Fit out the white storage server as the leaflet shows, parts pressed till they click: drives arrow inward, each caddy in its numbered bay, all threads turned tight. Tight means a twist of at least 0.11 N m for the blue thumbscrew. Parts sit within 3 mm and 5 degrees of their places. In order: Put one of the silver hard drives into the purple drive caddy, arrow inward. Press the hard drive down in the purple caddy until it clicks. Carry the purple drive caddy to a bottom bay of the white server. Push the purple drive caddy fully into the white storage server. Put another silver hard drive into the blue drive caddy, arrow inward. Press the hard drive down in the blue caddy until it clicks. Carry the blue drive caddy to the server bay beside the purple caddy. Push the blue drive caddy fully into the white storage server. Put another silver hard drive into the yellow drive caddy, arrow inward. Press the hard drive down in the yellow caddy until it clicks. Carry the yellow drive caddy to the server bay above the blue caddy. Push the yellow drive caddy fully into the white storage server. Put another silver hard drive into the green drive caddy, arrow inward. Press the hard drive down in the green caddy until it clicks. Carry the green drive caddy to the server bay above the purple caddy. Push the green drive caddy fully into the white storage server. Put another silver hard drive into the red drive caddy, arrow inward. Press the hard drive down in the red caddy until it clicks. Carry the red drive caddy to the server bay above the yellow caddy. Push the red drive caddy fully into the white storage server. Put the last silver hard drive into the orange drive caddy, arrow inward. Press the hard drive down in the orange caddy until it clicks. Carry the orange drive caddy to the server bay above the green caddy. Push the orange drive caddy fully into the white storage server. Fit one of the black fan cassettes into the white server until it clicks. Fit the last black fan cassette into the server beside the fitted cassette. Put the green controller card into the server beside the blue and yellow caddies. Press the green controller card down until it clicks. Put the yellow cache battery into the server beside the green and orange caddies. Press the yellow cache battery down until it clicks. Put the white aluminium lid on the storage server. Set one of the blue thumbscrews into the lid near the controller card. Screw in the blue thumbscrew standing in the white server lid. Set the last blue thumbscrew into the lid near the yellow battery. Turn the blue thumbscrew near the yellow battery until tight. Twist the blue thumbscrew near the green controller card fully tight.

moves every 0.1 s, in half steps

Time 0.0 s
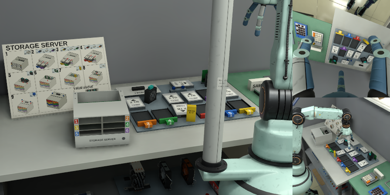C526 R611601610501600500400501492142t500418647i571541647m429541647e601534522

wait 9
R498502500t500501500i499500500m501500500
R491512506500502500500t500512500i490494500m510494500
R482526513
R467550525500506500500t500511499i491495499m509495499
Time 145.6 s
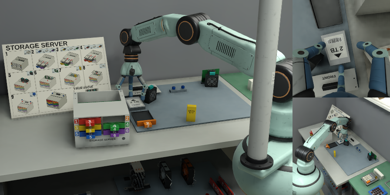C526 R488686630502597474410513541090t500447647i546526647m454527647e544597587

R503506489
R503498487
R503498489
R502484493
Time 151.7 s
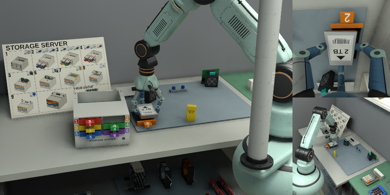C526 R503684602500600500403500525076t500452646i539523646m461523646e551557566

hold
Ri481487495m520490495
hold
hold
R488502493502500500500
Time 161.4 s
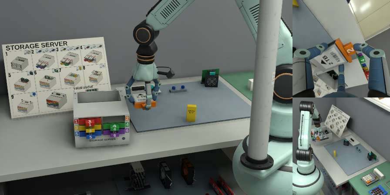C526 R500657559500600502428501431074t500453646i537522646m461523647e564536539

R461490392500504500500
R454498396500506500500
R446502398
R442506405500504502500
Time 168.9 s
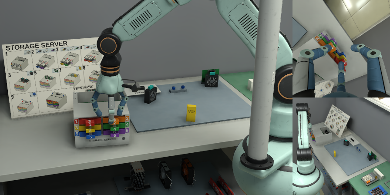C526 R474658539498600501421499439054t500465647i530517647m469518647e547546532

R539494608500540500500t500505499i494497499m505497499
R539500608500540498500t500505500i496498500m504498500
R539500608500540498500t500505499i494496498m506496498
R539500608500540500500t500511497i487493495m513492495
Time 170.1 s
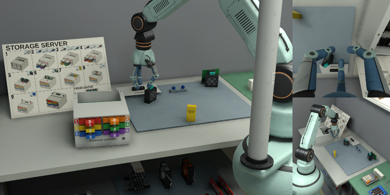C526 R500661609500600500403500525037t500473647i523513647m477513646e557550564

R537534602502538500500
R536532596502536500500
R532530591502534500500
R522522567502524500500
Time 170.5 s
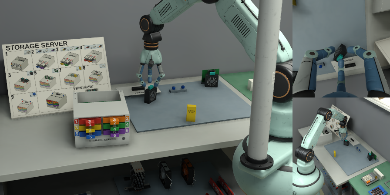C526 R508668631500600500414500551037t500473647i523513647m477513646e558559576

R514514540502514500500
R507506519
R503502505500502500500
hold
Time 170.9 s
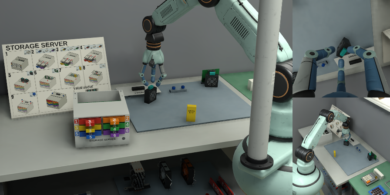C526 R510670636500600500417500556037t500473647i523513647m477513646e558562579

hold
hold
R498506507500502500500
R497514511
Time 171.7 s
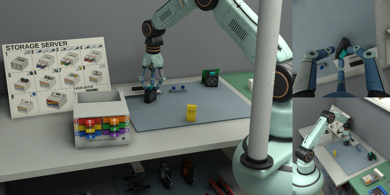C526 R510675638500600500418501557037t500473647i523513647m477513646e557566581

hold
hold
hold
Rt500505500i496498500m504498500
hold
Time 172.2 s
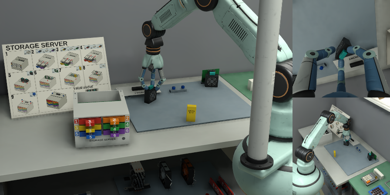C526 R510676638500600500418500557036t500474647i522513647m478513646e557566581

Rt500505500i496497500m504498500
Rt500505500i496497500m504498500
Rt500505500i500500499m500501500
Rt500505500i500501500m500501500
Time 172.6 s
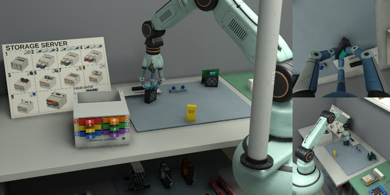C526 R510676638500600500418500557027t500482647i520511647m480511647e557566581

Rt500505500
Rt500505500
Rt500505500
Rt500505500
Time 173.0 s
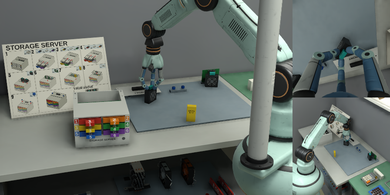C526 R510676638500600500418500557023t500488647i520511647m480512647e557566581

Rt500505500
Rt500505500
Rt500505500
Rt500501499i496498499m503498499
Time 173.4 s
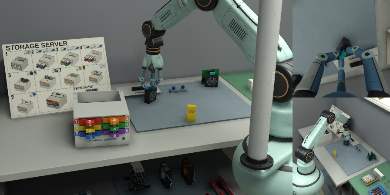C526 R510676638500600500418500557020t500493647i520512647m480512647e557566581

Rt500505496i490494496m509494496
Rt500509493i484491492m515491492
Rt500511493i483491491m517491491
Ri484492492m516492492
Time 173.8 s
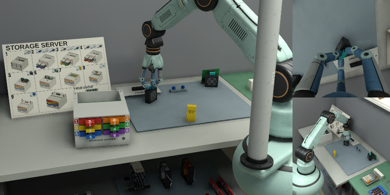C526 R510676638500600500418500557015t500495645i518510646m481510646e557566581

Rt500509495
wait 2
R497490497
R493478487500498500500
R481472464500492500500
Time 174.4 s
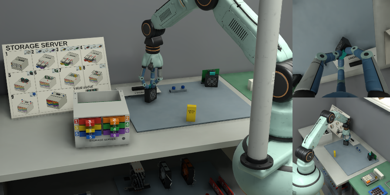C526 R509674637500600500418500557015t500495645i518510646m481510646e557564580

R467472440500486500500
R455468418500482500500
R448464404500478500500
R448464404500478500500
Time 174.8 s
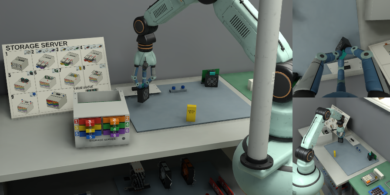C526 R500667620500600500411500545015t500495645i518510646m481510646e555557570

R452468413500480500500
R464476435498484500500
R480486460498490500500
R489492482
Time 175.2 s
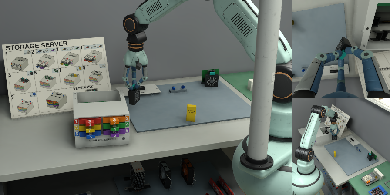C526 R492661605500600500406500534015t500495645i518510646m481510646e553553562

hold
hold
hold
hold
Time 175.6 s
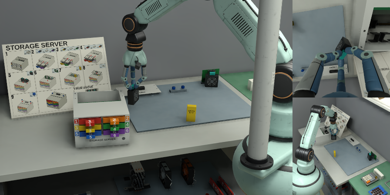C526 R491661605500600500406500534015t500495645i518510646m481510646e553553562

B500500499
B504504490
B512511473
Rt500508496i484492492m517493492 B520517456
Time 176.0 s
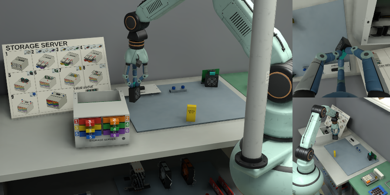C526 R492660609499600500407499537015t500495645i518510646m481510646e551553564

B526521444
B528523440
B526522443
B521518452
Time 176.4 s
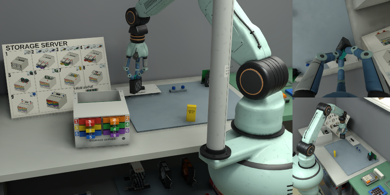C526 R493661631500600500415500553015t500494645i518509646m482510646e545553576

B514512467
R504498499 B506505487
hold
hold
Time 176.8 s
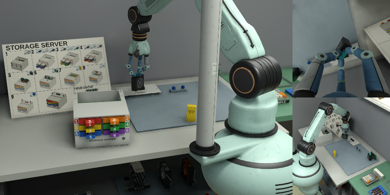C526 R495661638500600500418500558015t500494645i518509646m482510646e543553580

hold
hold
hold
hold
hold
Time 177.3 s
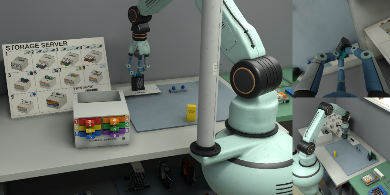C526 R495661638500600500418500558015t500494645i518509646m482510646e543553580

R489492488500506500500
R475484475500512500500i483493491
R456474453500520500500
R436462433500528500500
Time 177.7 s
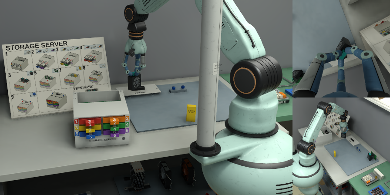C526 R490658632500600500424500565015t500494645i518509646m482510646e542551577

R425454421500534500500
R423454420498536500500
R422454418498536500500
R422456418500536500500
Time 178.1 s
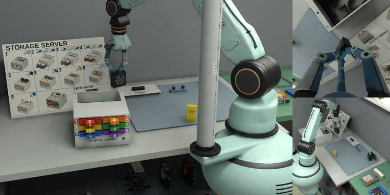C526 R473648615500600500443500582015t500494645i518509646m482510646e537548567

R420462417500538500500
R422476418499536502500
R422490418499536502500
R428500425498534500500
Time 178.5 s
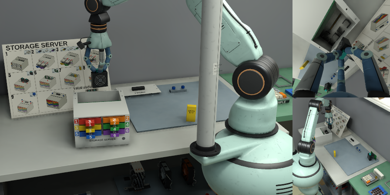C526 R458642599499600501465499594015t500494645i518509646m482510646e529549559

R443506444498526500500
R465508465500516500500
R486506483500508502500
hold
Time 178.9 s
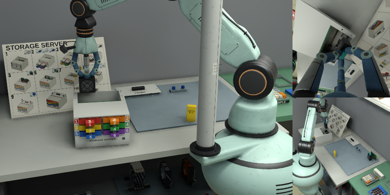C526 R447644588499600501482499598015t500494645i518509646m482510646e524552556

hold
hold
hold
R499512506502502500500
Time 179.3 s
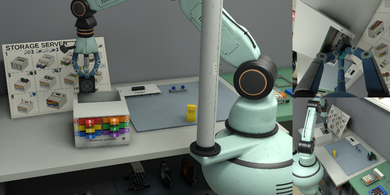C526 R447644588499600501482499598015t500494645i518509646m482510646e524552556

R500526510504506499500
R500544508t500507496i482494491m516492492
R501556504
R500552502
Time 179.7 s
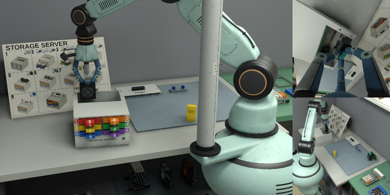C526 R447651589499600502484498599015t500494645i518509646m481510646e522555557

R500542500
R502524500
R500508500
hold
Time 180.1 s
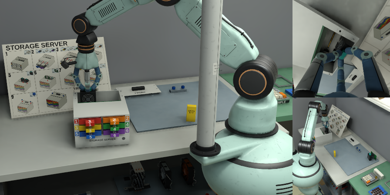C526 R447658590499600502484498599015t500494645i518510646m481509646e520557558

hold
hold
R500502498500498500500i483492492m517494492
R500504498
R500508498500498498500
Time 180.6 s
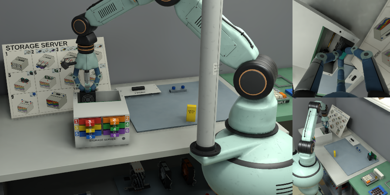C526 R447659589499600502483498599015t500494645i518509646m481510646e520557558

R500510500
R500508500
hold
hold
hold
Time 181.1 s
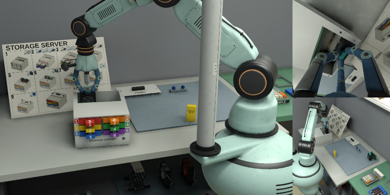C526 R447660589500600502483498598015t500494645i518509646m481510646e519558558

R500512500
R500524500
R500526500
R500522502
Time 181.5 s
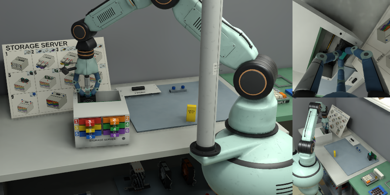C526 R447664589500600502483498598015t500494645i518509646m481510646e518560559

R500520502
R500522500
R500530500t499507497m517494492
R500536500t500510495i485493493m516492493
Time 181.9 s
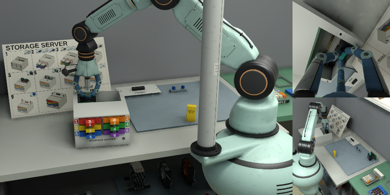C526 R447665589499600503483497598015t500494645i518509646m481510645e518560559

R500536500500500498500
hold
R498526500
R498518500
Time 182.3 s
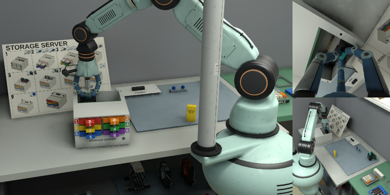C526 R447666589499600503483497598015t500494645i518509645m481510645e518561559

R498508500
R500498500
R500494500
R498494500
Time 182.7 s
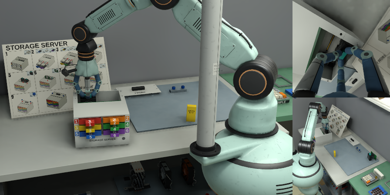C526 R447665589500600502483498598015t500494645i518509646m481510646e518560559

R498494500
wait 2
Rt500505497i492496496m508496496
Rt500501500i500501500m501500500
Rt500498500i502501500m498501500
Rt500496500i504502500m497502500
